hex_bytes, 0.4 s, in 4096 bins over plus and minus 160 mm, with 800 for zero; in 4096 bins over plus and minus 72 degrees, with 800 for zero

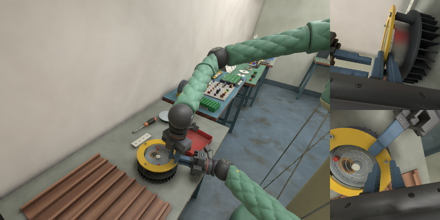R 86 538 489, 0 100 -1, 71 -1 -70, 20. L 101 575 521, -97 1 22, 1 100 0, 7. Base. Camera 658, 5 53 84, 100 -9 0

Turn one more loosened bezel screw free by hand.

803809825800800800D1E800800800800800800FFF800800800
